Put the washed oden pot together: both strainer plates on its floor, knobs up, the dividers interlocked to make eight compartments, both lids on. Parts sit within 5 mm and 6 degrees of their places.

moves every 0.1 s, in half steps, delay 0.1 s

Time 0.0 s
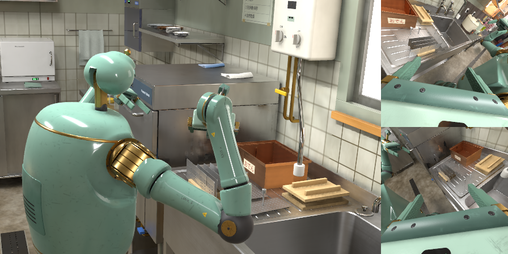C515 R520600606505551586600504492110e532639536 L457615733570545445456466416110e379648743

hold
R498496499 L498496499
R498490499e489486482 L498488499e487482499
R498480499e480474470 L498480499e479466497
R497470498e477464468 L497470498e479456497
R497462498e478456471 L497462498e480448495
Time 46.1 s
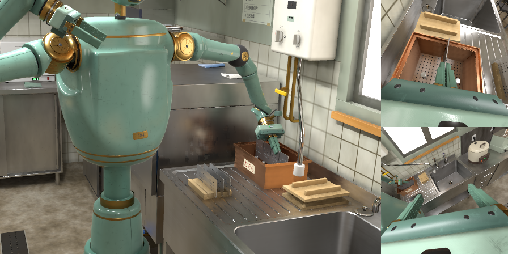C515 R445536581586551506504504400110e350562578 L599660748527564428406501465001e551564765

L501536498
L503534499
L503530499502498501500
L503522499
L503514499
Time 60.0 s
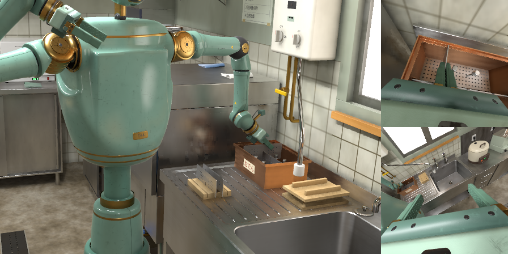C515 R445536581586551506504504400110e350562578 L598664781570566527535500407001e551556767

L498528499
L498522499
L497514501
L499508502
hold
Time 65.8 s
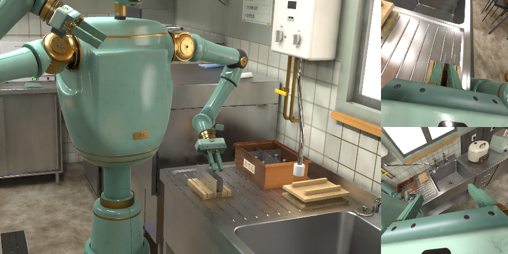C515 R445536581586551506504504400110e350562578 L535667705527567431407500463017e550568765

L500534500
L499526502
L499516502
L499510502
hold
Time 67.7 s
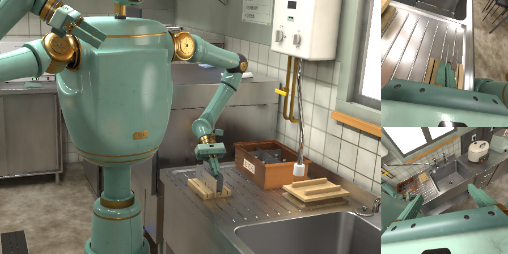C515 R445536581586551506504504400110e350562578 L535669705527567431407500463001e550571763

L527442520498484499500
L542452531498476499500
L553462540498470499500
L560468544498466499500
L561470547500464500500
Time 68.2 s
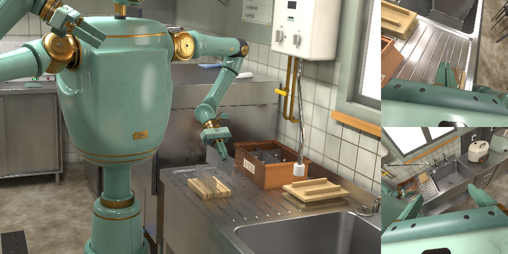C515 R445536581586551506504504400110e350562578 L544655712539567437415500448001e550555767

L559472546500464500500
L559472546499464497500
L558474547499464497500
L556476546501464498500
L555476545501464498500e487466511
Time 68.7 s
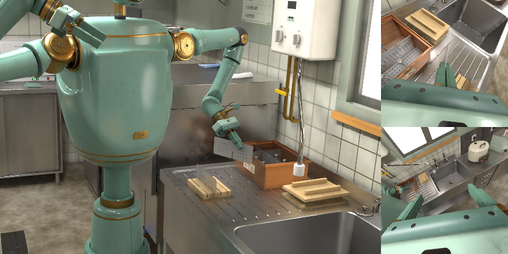C515 R445536581586551506504504400110e350562578 L560647725558566453437500422001e549545768

L553476544501464498500
L552476546501464498500
L550476545501464498500
L551476543500464500500
L552478546500464500500
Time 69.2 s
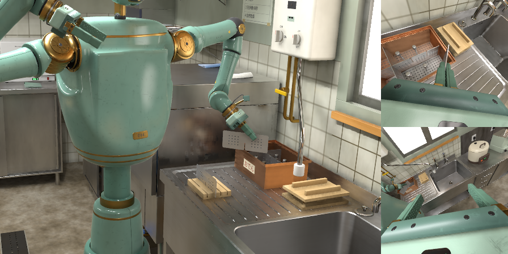C515 R445536581586551506504504400110e350562578 L574641737572565475466501406001e546536770

L554482547501464498500
L554490547501464498500
L553500549501464498500
L553510549501464498500
L554516550501464498500
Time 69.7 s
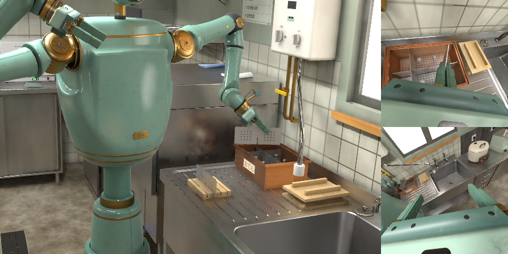C515 R445536581586551506504504400110e350562578 L588637750577564500500501400001e544533771

L554518550501466498500
L547518546500468500500
L542516540500472500500
L528512528500480500500
L516506516500488500500
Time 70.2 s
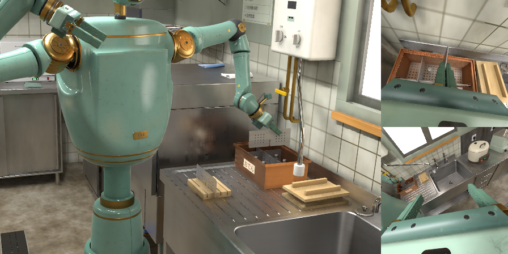C515 R445536581586551506504504400110e350562578 L602642763574564523530500405001e547539770

L508502507
L503500502501498498500
hold
hold
hold
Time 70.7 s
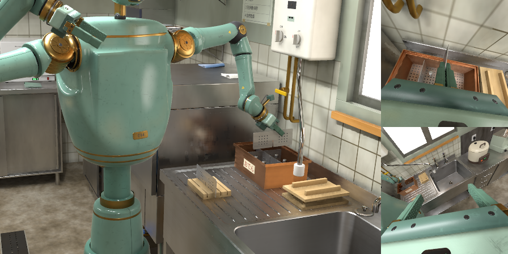C515 R445536581586551506504504400110e350562578 L605643765573563528536500407001e547541769

L499500502
hold
hold
L500498500
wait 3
L498504499
L497508498502500497500
L494512499503500495500
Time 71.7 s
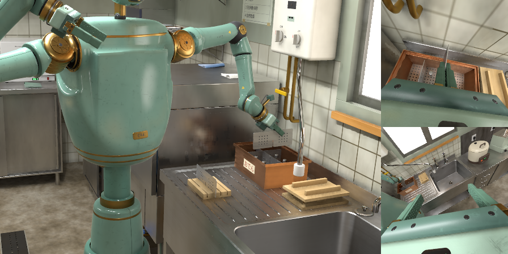C515 R445536581586551506504504400110e350562578 L604643765573563528536500407001e548541769

L490516497504502493500
L490518497504502493500
L493516496500500496500
L494514499
L492512498
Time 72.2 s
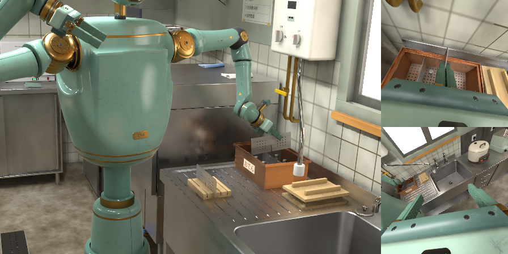C515 R445536581586551506504504400110e350562578 L603647765576558529535500406001e549547768

L494512499501500503500
L496514500500500504500
L497516498499500506500
L498516499498500508500
L498516499495500509500
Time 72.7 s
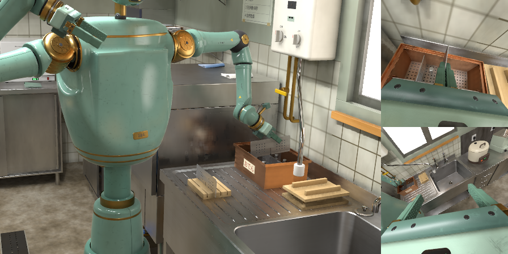C515 R445536581586551506504504400110e350562578 L602651765575560529535501406001e550550767

L500516500495500509500
L500518500497500510500
L500522500498500508500
L500526500
L500530500498500503500
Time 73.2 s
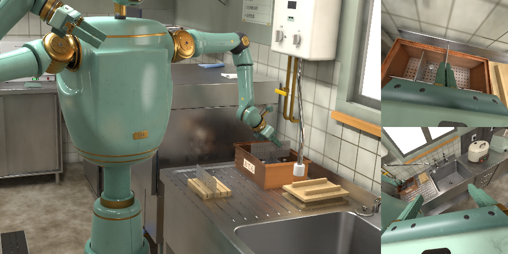C515 R445536581586551506504504400110e350562578 L603656765571566527535500406001e551551767

L500534500
L498536499
L498534499
L497532501
L497528501
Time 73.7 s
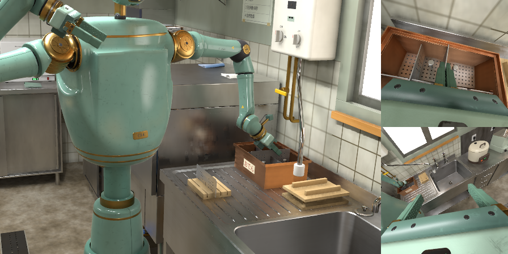C515 R445536581586551506504504400110e350562578 L604665765570567526535500406001e552559764

L498522499
L498514499
L498508499
hold
hold
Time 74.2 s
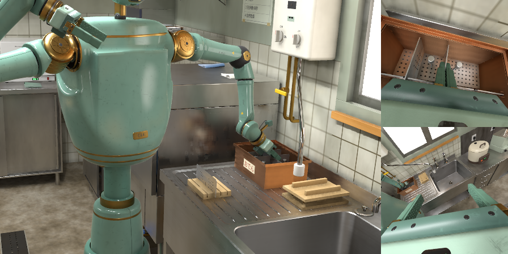C515 R445536581586551506504504400110e350562578 L604671765570566526535500406001e552565763

hold
L500500500500500500513
hold
L500500500
hold
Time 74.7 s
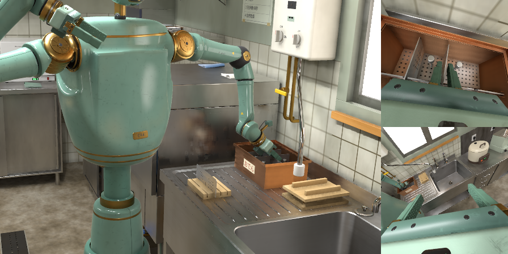C515 R445536581586551506504504400110e350562578 L603671765570566526535500406014e552565763

hold
hold
L499494502
L499486502
L500470500
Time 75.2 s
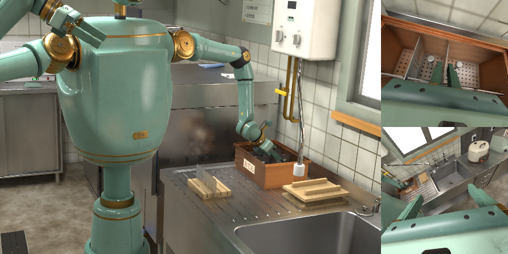C515 R445536581586551506504504400110e350562578 L603671765570566526535500406014e552564763

L501450498
L494440494500504500500
L486440488500510500500
L475452476500518500503
L461470464500526500500
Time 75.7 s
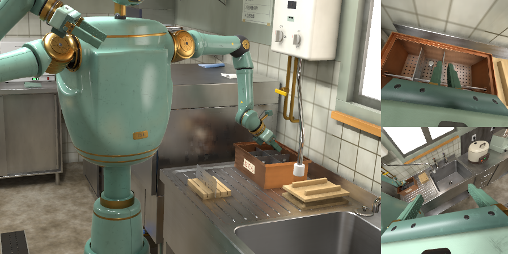C515 R445536581586551506504504400110e350562578 L602658763571567524532500405014e551552766

L451484458498530499500
L445492452497534501500
L441494450499536502500
L441496450500536500500
L441498450498536499500
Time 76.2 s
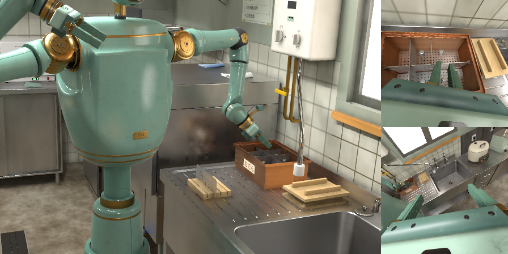C515 R445536581586551506504504400110e350562578 L589653752574567503504500400017e549547768

L442500448498538499500
L441502450500538500500
L441502450500536500500
L438504451497536501500
L438504451497536501500
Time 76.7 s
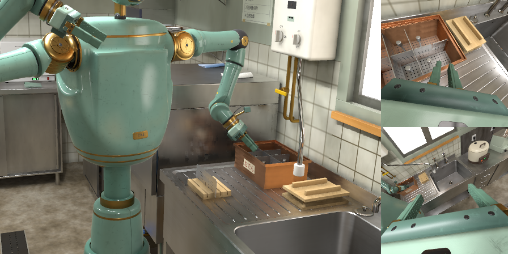C515 R445536581586551506504504400110e350562578 L573654738571567478470501405017e550549768

L438504451500536500500
L439504449498536499500
L438504451498536499500
L436506451499538502500
L436508451499538502500
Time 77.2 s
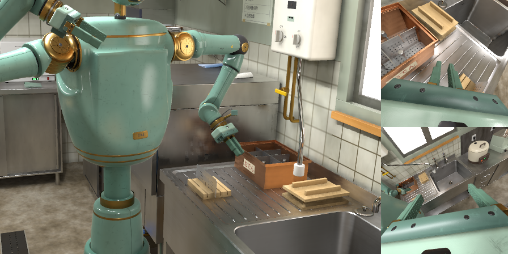C515 R445536581586551506504504400110e350562578 L556655724560567456440501420017e550554767

L437510452500536500500
L437512452498536499500
L436514451497536501500
L440514456499534502500
L445512459500532500500
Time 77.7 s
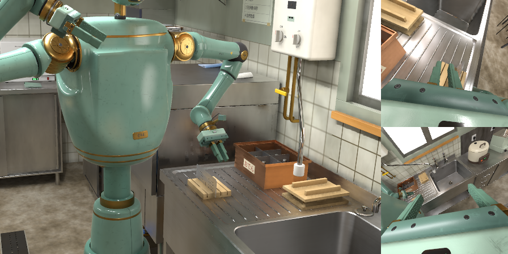C515 R445536581586551506504504400110e350562578 L539658710541567438417500445017e550562766

L456508468500526500500
L473504480500516500500
L485502489499510502500
L491502495
L497500498500502500500
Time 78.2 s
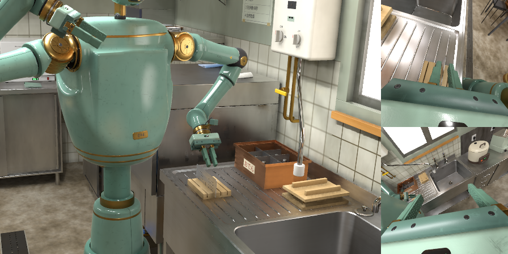C515 R445536581586551506504504400110e350562578 L529661703528567431407500463017e550567765

hold
L500500500
hold
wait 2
L500506500
L500514500e502514492
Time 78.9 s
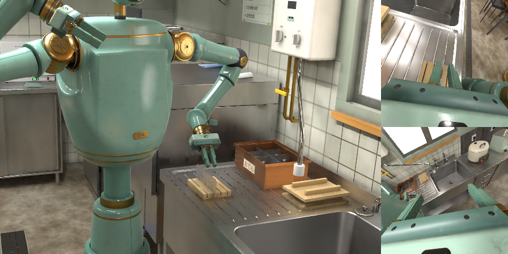C515 R445536581586551506504504400110e350562578 L528661702527567431407500464017e550567765

L498524499e503524488
L498532499
L498538499
L498538499
L498532499
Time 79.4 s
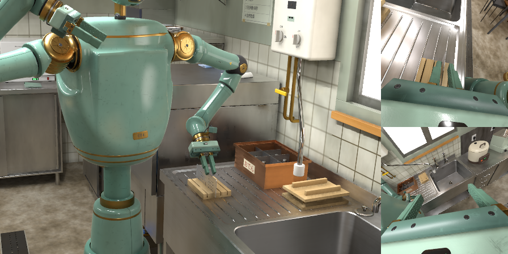C515 R445536581586551506504504400110e350562578 L528669702527567431407500464017e550574763

L499526502
L499518502
L500510500
hold
hold
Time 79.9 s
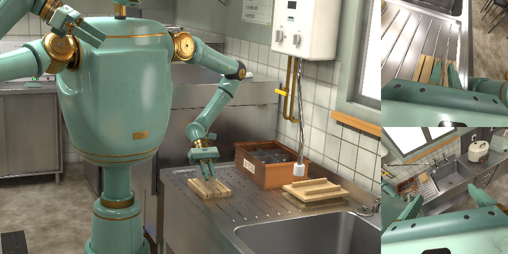C515 R445536581586551506504504400110e350562578 L528675702527567431407500464017e549579761

L499500502500500500483
hold
hold
hold
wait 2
L498488499
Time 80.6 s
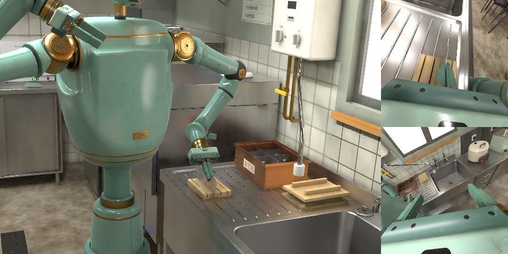C515 R445536581586551506504504400110e350562578 L528675702527567431407500464001e549579761

L500476500
L502458501500498500500
L506442501500496500500
L518438508500492500500
L532442516500486500500
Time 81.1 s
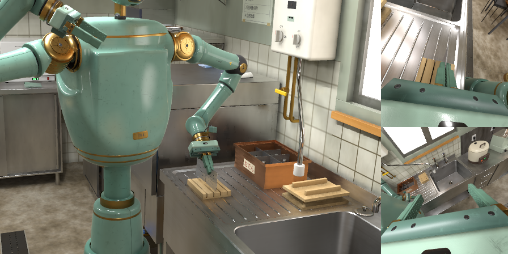C515 R445536581586551506504504400110e350562578 L529666702528567431407500462001e550572763

L551452524500476500500
L565462531498470499500
L571468536498466499500
L573472537499464497500
L571472536499464497500
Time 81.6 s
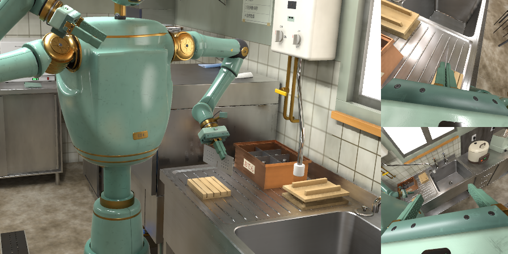C515 R445536581586551506504504400110e350562578 L543654710543567439418500442001e550556767

L571472536499464497500
L567474536501464498500
L565476535501464498500
L563476534501464498500
L562476536501464498500e487472511
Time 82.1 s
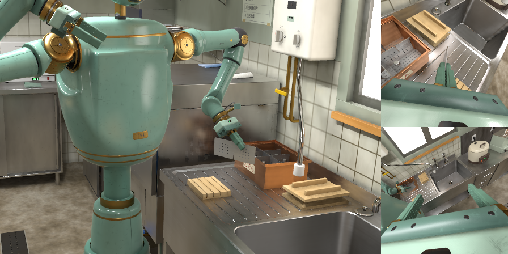C515 R445536581586551506504504400110e350562578 L561646720562566457442501418001e549546768

L562476536501464498500
L561476538500464500500
L560476537500466500500
L561478535499466497500
L562484536501464498500
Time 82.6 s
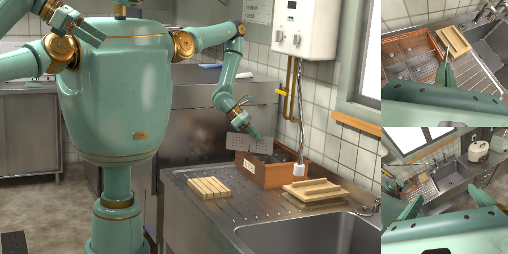C515 R445536581586551506504504400110e350562578 L578640730573565479472501404001e546538770

L562492536501464498500
L561502538501464498500
L561510538501464498500
L561514538501466498500
L561516538501466498500
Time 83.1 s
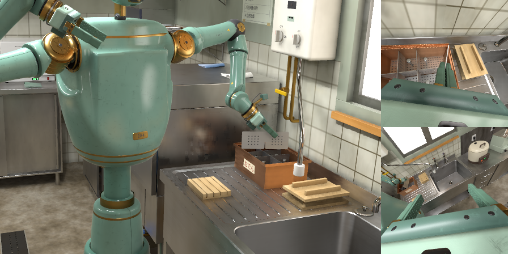C515 R445536581586551506504504400110e350562578 L595639740577564505506500400001e546540770

L556516535500468500500
L548514530500472500500
L533508519501480498500
L519504511501488498500
L508502507
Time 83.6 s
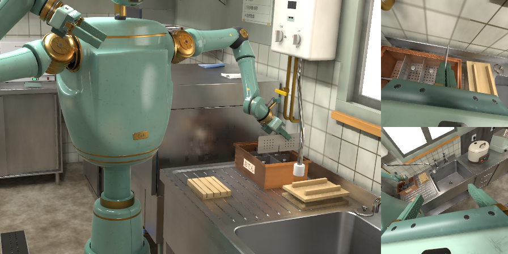C515 R445536581586551506504504400110e350562578 L609642749573563525533500405001e549546768

L502502504500498500500
hold
hold
hold
L500498500
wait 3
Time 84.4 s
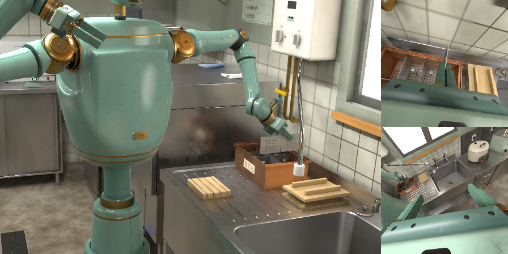C515 R445536581586551506504504400110e350562578 L610643749573563527535500406001e550547767

L498504499501500498500
L498508499502500497500
L496514500503500495500
L494518499502500492500
L493518496501500494500
L493514496502500497500
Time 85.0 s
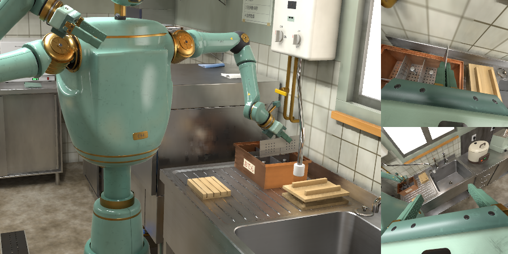C515 R445536581586551506504504400110e350562578 L609646749575560528535500406001e551551766

L494512499
L494512499
L494514499499500502500
L497514501498500503500
L498514499497500505500
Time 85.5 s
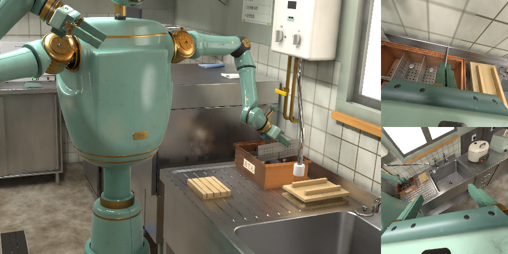C515 R445536581586551506504504400110e350562578 L608650749576558529535500406001e552555765

L500514500498500508500
L500516500497500510500
L500516500497500510500
L502518501498500508500
L502522501497500505500
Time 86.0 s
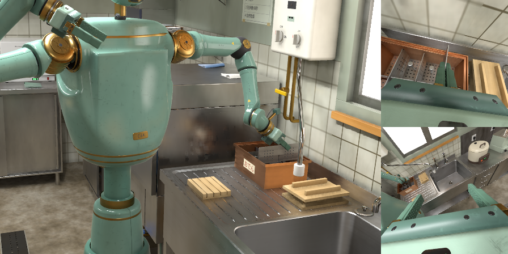C515 R445536581586551506504504400110e350562578 L609654749572564527535500406001e552556764

L502526501498500503500
L502528501
L500532500499500502500
L500534500
L500536500
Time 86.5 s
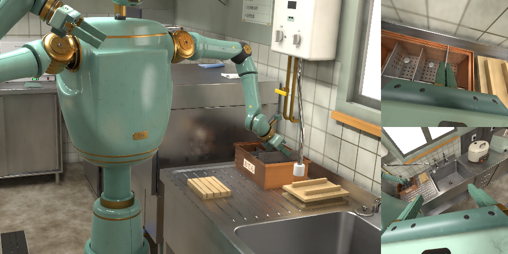C515 R445536581586551506504504400110e350562578 L609662749570566526535500406001e553561762

L498534499
L497526501
L499520502
L500514500
L500508500
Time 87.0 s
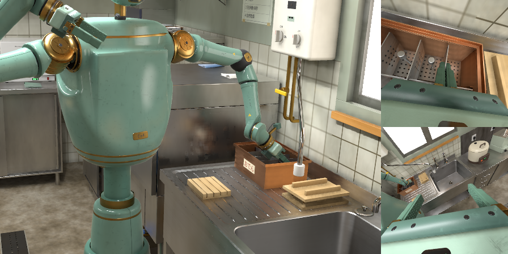C515 R445536581586551506504504400110e350562578 L609670749570567526535500406001e554568760

hold
hold
hold
L500500500
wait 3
L500500500500500500513
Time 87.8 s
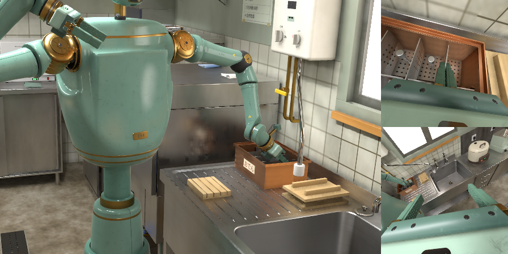C515 R445536581586551506504504400110e350562578 L610671749570567526535500406001e554569759

hold
hold
hold
hold
hold
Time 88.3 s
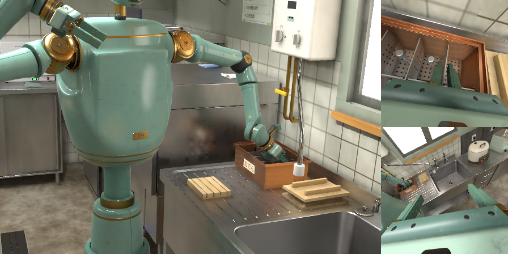C515 R445536581586551506504504400110e350562578 L610671749570567526535500406014e554569759

hold
L500492500
L500482500
L500464500
L500444500
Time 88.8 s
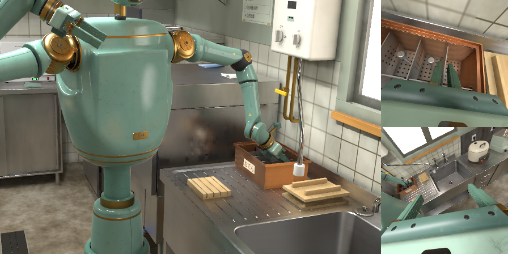C515 R445536581586551506504504400110e350562578 L610668749570567526535500406014e554567760

L503432495501500498500
L507434488503500495540
L517450471505498487540
L525468452508498479540
L532488433510498475540
